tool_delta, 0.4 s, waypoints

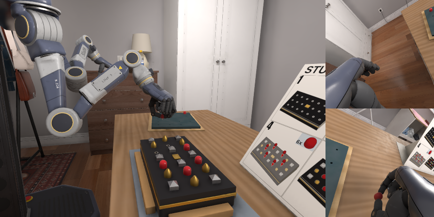R 1 176 643, 0 100 0, 94 0 -34, 5, tips 17 31 106, 18 56 108, 7 45 64, -10 42 58, -22 41 52. L -336 54 1105, 1 100 -1, -85 0 -52, 96, tips 15 12 123, 21 -106 124, 4 -106 125, -13 -107 122, -28 -104 102. Base. Camera 248, 0 21 98, 100 0 0

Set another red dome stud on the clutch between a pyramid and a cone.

R352542490500500500495t500501499i501495498m500500501r500500500l501500501 L500500500 B500500500
